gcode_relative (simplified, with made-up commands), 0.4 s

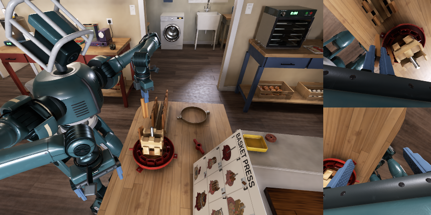R 385 -272 1003, 1 1 -100, -57 -82 -1, 106. L 324 156 1038, 0 1 -100, 82 -57 0, 11. Base. Camera 665 -440 1504, -31 73 -61, 93 38 -2

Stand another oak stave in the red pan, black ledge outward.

T2 G91 G1 X28.8 Y-47.8 Z-52.1 A0.0 B-0.1 C-8.3 S0.0
